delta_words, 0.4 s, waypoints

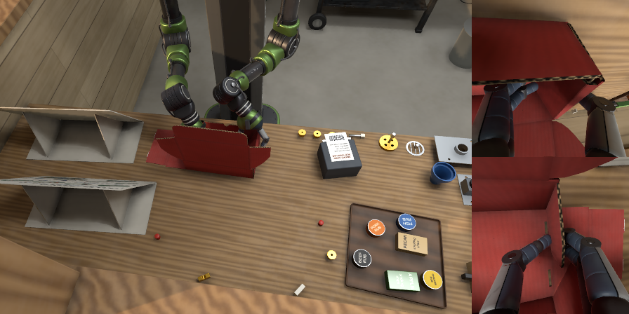R -218 1034 627, -25 91 -33, -97 -21 16, 0, tips 0 -5 144, 12 9 146, -12 8 147. L 16 1018 629, 7 87 -49, 97 -17 -17, 38, tips 0 28 146, 12 -27 147, -12 -27 147. Base. Camera 1057, -4 86 51, 100 4 0

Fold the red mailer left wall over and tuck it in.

R down 4 away 1 tipaway 1t500520489i500482491m500479489 L right 7 down 1 near 2 tipaway 0 close 8t500495500i500501500m500505500 B500500500
